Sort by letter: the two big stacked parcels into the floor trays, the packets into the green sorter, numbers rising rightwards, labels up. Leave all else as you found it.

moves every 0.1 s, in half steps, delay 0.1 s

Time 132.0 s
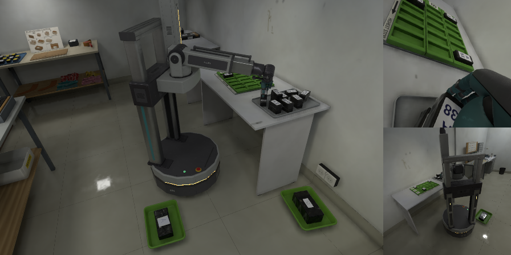C534 R617691624500600500529500596087t515496622i521599621m504598623r488598619l472593603e589638603

R525496615501536498500
R526500624501542498500
R527502626501546498500
R528500624501548498500
R527500626501548498500
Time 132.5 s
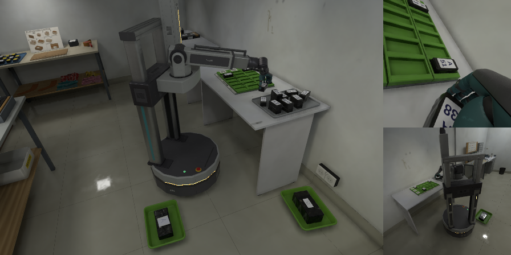C534 R623691654500600499559501581087t515496622i521599621m504598623r488598619l472593603e586637631

R528500624501548498500
R527500626501548498500
R527500626501544498500
R528502624501542498500
R526508613501536498500
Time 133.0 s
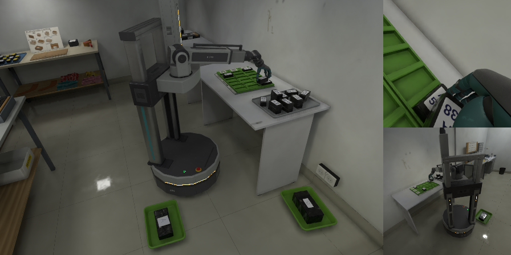C534 R631691688499600499588501548087t515496622i521599621m504598623r488598619l472593603e585637666

R522514595501528498500
R515524560503516499500
R506526530503508499500
R501516509
hold
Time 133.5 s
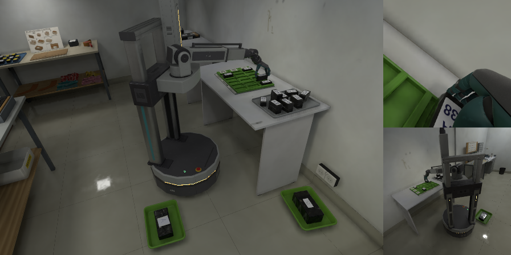C534 R636696710500600500596500527087t515496622i521599621m504598623r488598619l472593603e588642688

hold
hold
R503502497
R506506496
R506508496500502500500
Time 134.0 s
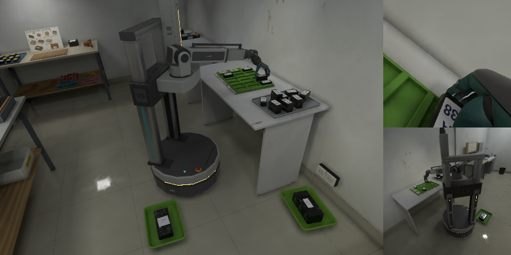C534 R636697710500600500596500527087t515496622i521599621m504598623r488598619l472593603e588643688

R503510497
R501510498
R501510498r501498500
R501510498
R501510498
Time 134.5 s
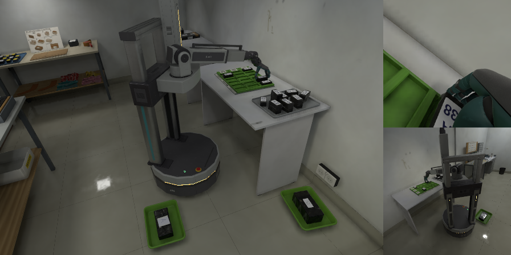C534 R636700710500600500596500526087t515496622i521599621m504598623r488598619l472593603e589645688

R501510498
R501510498
R501510498
R501500498
R501498498
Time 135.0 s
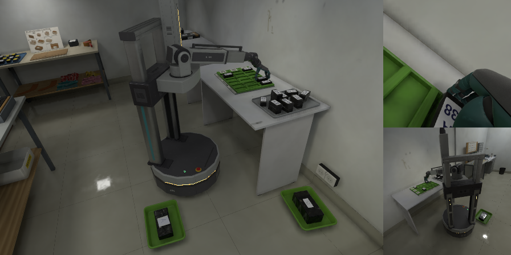C534 R636702710501600500597500526087t515496622i521599621m504598623r488598619l472593603e589647688

hold
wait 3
Rt500513501i499495501r500497501
Rt500506501i500498501m500499501r500499500
Rt500499500i501500500m500501500r500501500
Ri500501500l500501500
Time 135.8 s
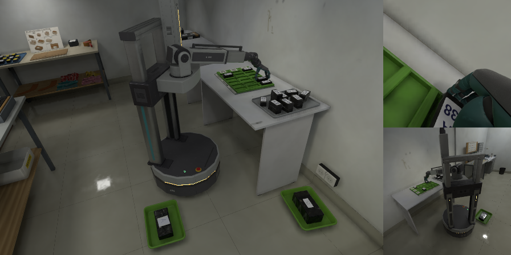C534 R636702710500600500597500526089t515495622i521599620m504598623r488598619l472593603e589647688

Rr500501500
Rt500499500i500501500m500501500r500501500l500502499
Rt500498500i500501500m500502500r500502500
R501490498i500501500
R503476497
R510464482500498500500m500502500r500503500l500503499
R522458463500496500500r500502500l500504498
R537460437500492500500l500504498
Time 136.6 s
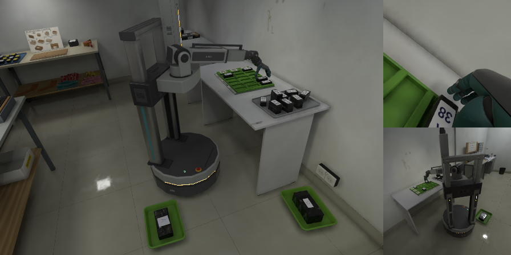C534 R637698709500600500596500527093t515493622i521601620m504601623r488602619l472596601e589643687

R553468410502488501500
R563474395502484501500
R565480389500482500500
R565486389500482500500
R565488387500480500500
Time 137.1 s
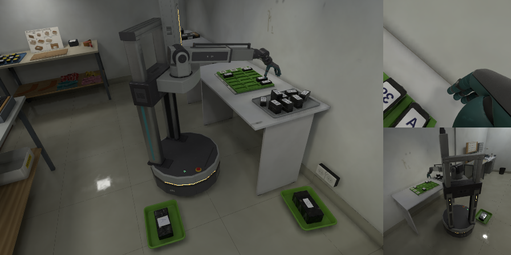C534 R651689685500600500592500538093t515493622i521601620m504602623r488603619l472600600e603637665

R565490387500480500500
R565494389500480500500
R565494387500480500500
R565494387500480500500
R565494389500480500500
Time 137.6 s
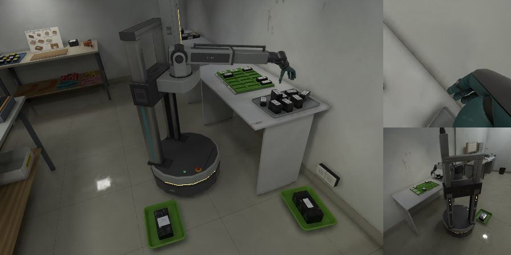C534 R670687652499600500582500557093t515493622i521601620m504602623r488603619l472600600e627635630

R565494389498482499500
R561496394498484499500
R556498401500486500500
R544504422501490498500
R529508449
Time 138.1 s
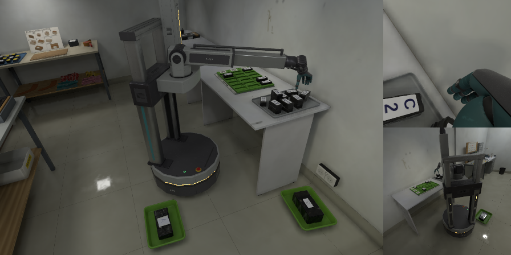C534 R684686627499600500573500568093t515493622i521601620m504602623r488603619l472600600e643634609

R514508473
R504504489500500500500
hold
hold
R500498500
hold
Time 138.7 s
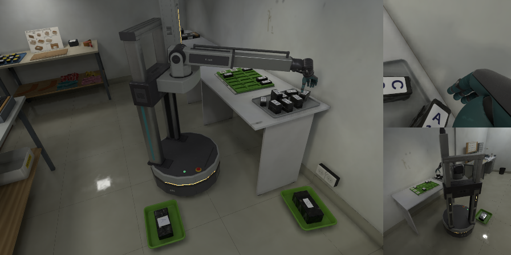C534 R689687620500600500572500570093t515493622i521601620m504602623r488603619l472600600e647636602

hold
R498498499
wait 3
Rt500496500i500504499m500504500r499504500l500503498
Rt500495499m500505499l500504498
Rr500503499
hold
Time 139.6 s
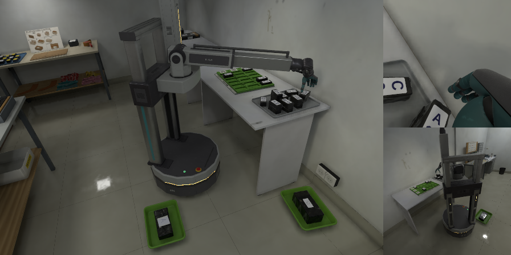C534 R688687620500600500572500570093t515489622i521604619m504606623r487607619l472602598e647636602

R498512499
R498532499
R498542499
R498538499
R498526499
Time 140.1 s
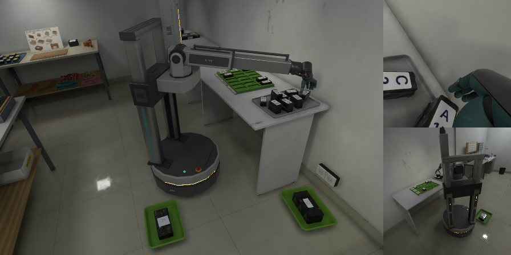C534 R688694620500600500572500570093t515488621i521605619m504607622r488607618l472603597e647641602

hold
hold
R499500497
hold
hold
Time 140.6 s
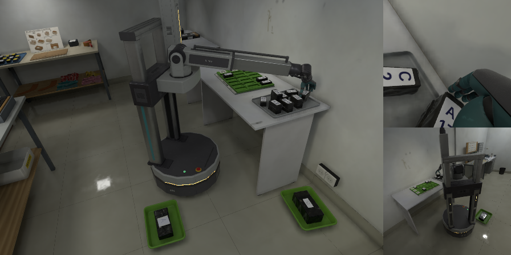C534 R688696620500600500572500570093t515488621i521605619m504607622r488607618l472603597e647644602

R499500497
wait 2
Rt500501500m500499500r500502499l500499501
Rt500504501i500496502m500496501r500499501l500496502
Rt500507501i500492503m500493501r500495501l500494504
Rt500510501i500490503m500490501r500491502l500492504
Rt500506500i500496501m500495500l500495503
Rt501500500i500501500m500495500r500495500l500499501
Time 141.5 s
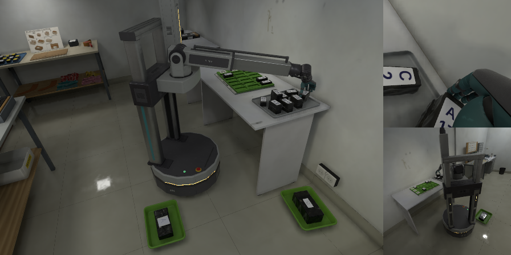C534 R688697620500600500572500570089t515494622i521598621m504599623r488601619l472596601e646644602

Rt500502501i500498501m500501500r500495500l500499501
Rt500507501i500494501m500499500r500494500l500498501
Rt500513501i500492502m500498500r500496500
R498490499t500515501m500497500r500499500
R497476503r500498500
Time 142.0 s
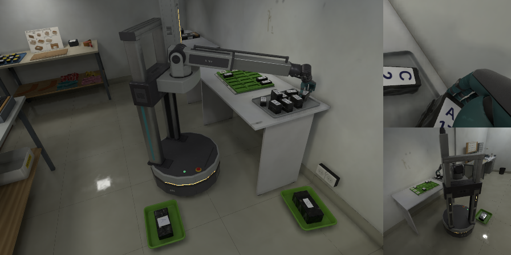C534 R688696620500600500572500570087t515495622i521598621m504597623r488596619l472593603e646644602

R488470521t499513501
R476472549500502500500
R463480576499506502500r500497501
R450484599500510500500
R444488612500512500500
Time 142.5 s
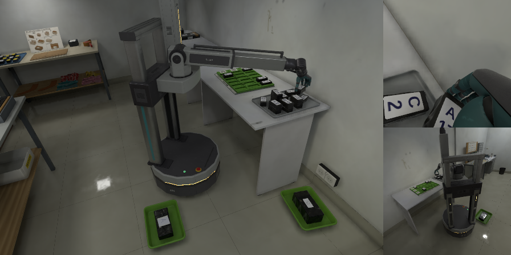C534 R682690633499600500574501568087t515496622i521598621m504597623r488597619l472593603e641638612

R442490615500512500500
R443494618500512500500
R443496618500512500500r500498500
R442496617502512501500
R442498615502514501500
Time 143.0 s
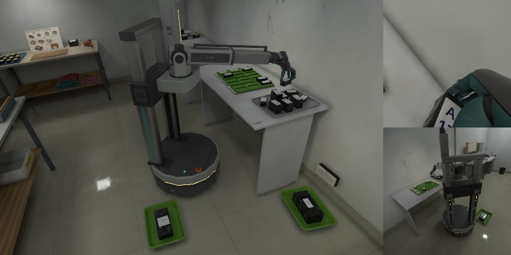C534 R665689668500600500582500557087t515496622i521598621m504597623r488597619l472593603e620636647

R442498615500514500500
R443498618500514500500
R443500618502514501500
R444500616502514501500
R442500615500514500500
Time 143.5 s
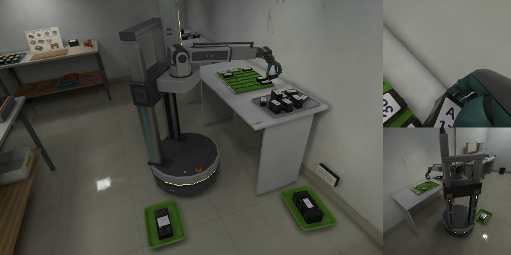C534 R651689697500600500588500547087t515496622i521598621m504597623r488597619l472593603e607636671

R442500615500514500500
R444502616502512501500
R444504616502512501500
R444506616500512500500
R444508616500512500500
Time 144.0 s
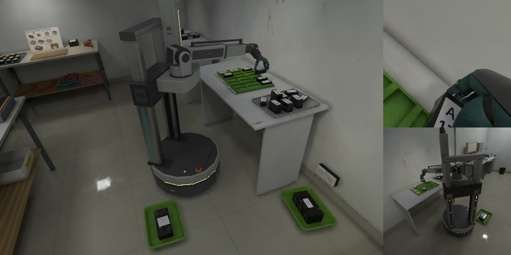C534 R636690730500600500594500535087t515496622i521598621m504597623r488597619l472593603e591637701

R446512610502510501500
R449518601502508501500
R463524574502506501500
R478528545502504501500
R491522520
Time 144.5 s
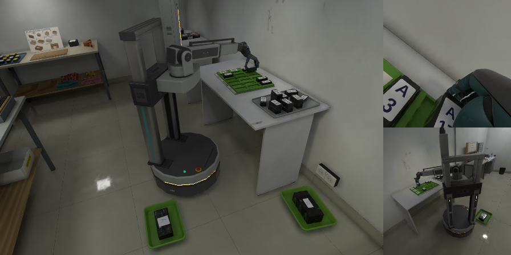C534 R623695756500600500596500528087t515496622i521598621m504597623r488597619l472593603e580640727

hold
R501500498i499493501r501497501
hold
hold
hold
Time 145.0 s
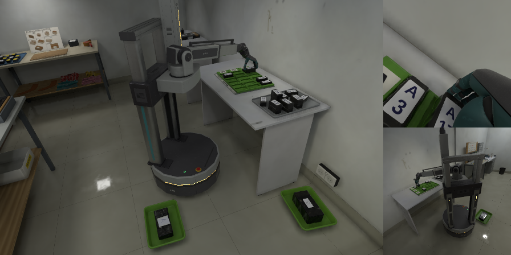C534 R622697757500600500596500527086t515496622i521597621m504597623r488597620l472593603e579643729

Rr500498500
R503496497
R503496497498502499500
hold
R503498499500500500500
hold
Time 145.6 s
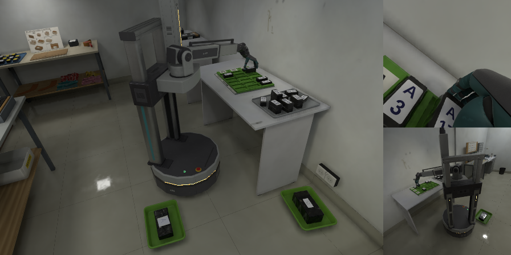C534 R623697757500600499596500527086t515496622i521597621m504597623r488597619l472593603e579643730

R501500498
R502502501
R503506503
R503508503
R502510501
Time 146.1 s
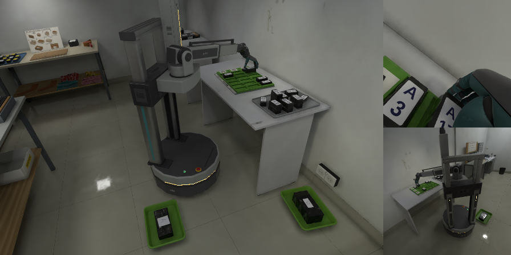C534 R623697758500600500596500527086t515496622i521597621m504597623r488597619l472593603e579644730

R501510498
R499510497
R501510498r500497501
R501510498
R501510498
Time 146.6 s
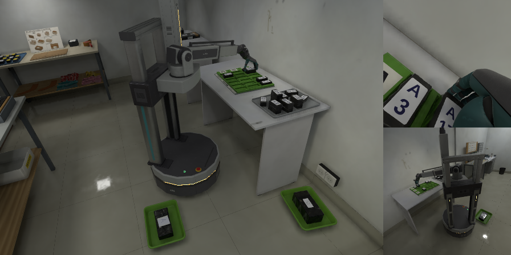C534 R623700758500600500596500527086t515496622i521597621m504597623r488597619l472593603e579646731

R501510498
R501510498
R501510496
R501498498
hold
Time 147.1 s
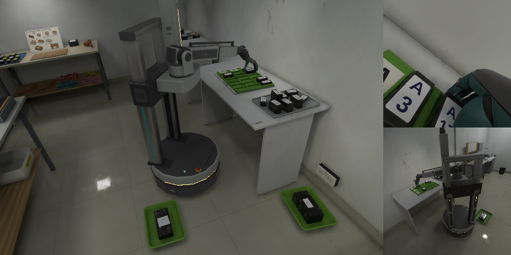C534 R623703758500600500596500527087t515496622i521597621m504597623r488597620l472593603e579648731

hold
hold
hold
Ri501494502r500498500
Rt500507501i500497501m500499500r500499500
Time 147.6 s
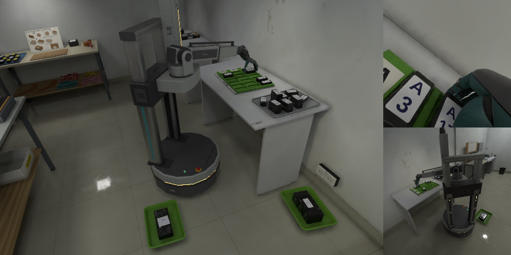C534 R623702758500600500596500527087t515496622i521597621m504597623r488597620l472593603e579648731

Rt500501500i500499500m500499500r500499500
R501492496t500499500i499500500m500501500r500501500
R501476496i500502499l500501500
R503460484500504500500
R503450463499508502500i500499499
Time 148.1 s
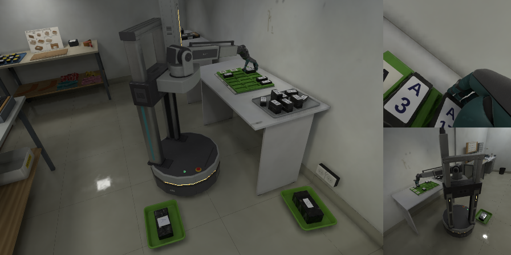C534 R623700758500600500596500527089t515494622i521599620m504598623r488598619l472593603e579646730

R504448434499514502500t500499500i500500499m500503500r500503500l500502499
R507454403500520500500i500502499m500504500r500504500l500505498
R507464377500526500500l500506497
R509474367500530500500
R509482365500534500500l500502499
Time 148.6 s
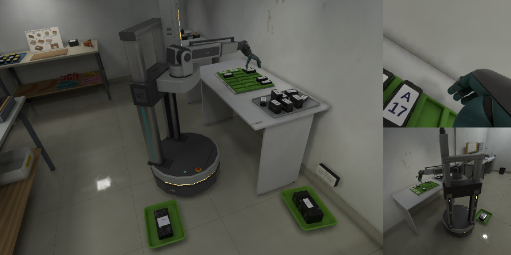C534 R624688738500600500599500512093t515493622i521602619m504602623r488602619l472598601e578635715

R507488365498536499500
R507490365498536499500i500499501
R508494363497536501500
R510496364497538501500
R508498363498538499500
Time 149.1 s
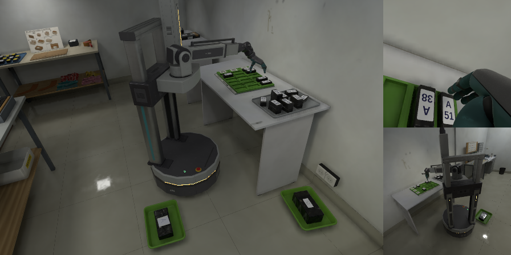C534 R626685702500600501598500480093t515493622i521602620m504602623r488602619l472600600e576632691

R508500363498538499500
R508502363497540501500
R510502364497540501500
R510502364498540499500
R508500363498540499500
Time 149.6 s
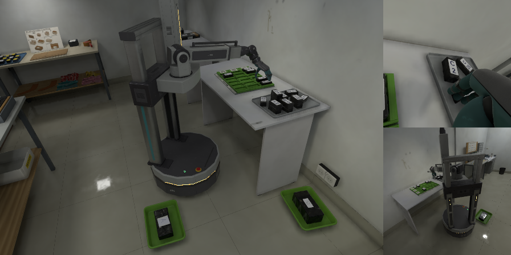C534 R627684665499600500584501446093t515493622i521601620m504602623r488602619l472600600e579632669

R508502363498538499500
R508502363498536499500
R508502363497536501500
R510502364497534501500
R510504364498534499500
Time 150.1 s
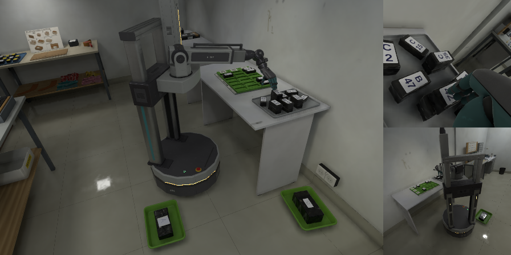C534 R629684629500600501561501421093t515493622i521601620m504602623r488602619l472600600e585632646

R509506367498530499500
R508506376499526502500
R508508394499520502500
R505512425498512499500
R502512458498506499500
